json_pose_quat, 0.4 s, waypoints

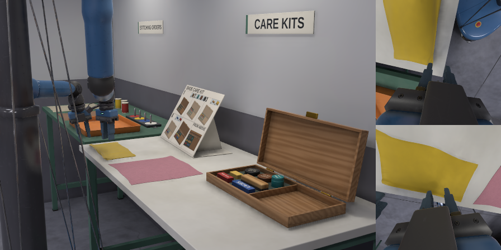R 362 20 77, 0 -2 -100, -9 -100 2, 30. L 383 187 56, 14 -9 -99, -83 54 -17, 30. Base. Camera -1067 -1305 525, 83 53 -20, 54 -84 0
{"right": {"position": [0.362, 0.020, 0.077], "rotation": [0.011, 0.999, -0.045, 0.000], "gripper": 0.030}, "left": {"position": [0.383, 0.187, 0.056], "rotation": [0.039, -0.475, 0.876, -0.075], "gripper": 0.030}, "base": [0.000, 0.000, 0.000]}

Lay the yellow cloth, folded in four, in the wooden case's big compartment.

{"right": {"position": [0.395, 0.033, 0.085], "rotation": [0.006, 0.975, -0.221, 0.000]}}
